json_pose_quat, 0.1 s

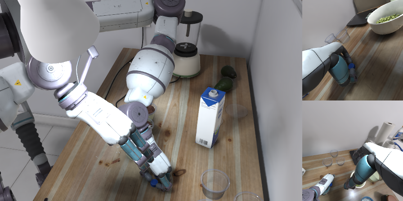R 666 237 311, -11 37 -92, 98 17 -5, 102, tips 21 -3 154, 30 119 155, 6 120 154. L 598 363 0, -1 0 -100, -96 -26 1, 10, tips 24 -36 132, 26 -78 134, 9 -54 88. Camera 1114 0 815, -67 45 -60, 56 83 0
{"right": {"position": [0.666, 0.237, 0.311], "rotation": [0.164, -0.635, -0.747, -0.106], "gripper": 0.102, "thumb": [0.021, -0.003, 0.154], "index": [0.030, 0.119, 0.155], "middle": [0.006, 0.120, 0.154]}, "left": {"position": [0.598, 0.363, 0.000], "rotation": [0.001, 0.794, -0.607, -0.004], "gripper": 0.010, "thumb": [0.024, -0.036, 0.132], "index": [0.026, -0.078, 0.134], "middle": [0.009, -0.054, 0.088]}}

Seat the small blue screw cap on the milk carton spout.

{"right": {"gripper": 0.104, "thumb": [0.022, -0.004, 0.154], "index": [0.030, 0.120, 0.155]}, "left": {"position": [0.598, 0.365, 0.019], "rotation": [0.000, 0.797, -0.604, -0.004], "gripper": 0.000, "thumb": [0.024, -0.043, 0.130], "index": [0.027, -0.070, 0.132], "middle": [0.009, -0.054, 0.084]}}
